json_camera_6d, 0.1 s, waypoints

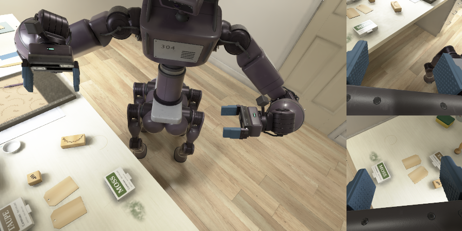R -307 -78 491, 16 96 -22, -92 6 -38, 94. L 175 18 640, -99 -1 16, 13 -67 73, 94. Camera 696, 13 -66 -74
{"right": {"position": [-0.307, -0.078, 0.491], "rotation": [0.354, -0.261, -0.898, -0.922, 0.062, -0.382], "gripper": 0.094}, "left": {"position": [0.175, 0.018, 0.640], "rotation": [-0.104, -0.743, -0.661, 0.125, -0.669, 0.732], "gripper": 0.094}}

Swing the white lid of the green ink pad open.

{"right": {"position": [-0.282, -0.028, 0.525], "rotation": [0.404, -0.176, -0.898, -0.903, 0.076, -0.422], "gripper": 0.091}, "left": {"position": [0.118, 0.070, 0.616], "rotation": [-0.019, -0.825, -0.565, 0.302, -0.544, 0.783], "gripper": 0.094}}
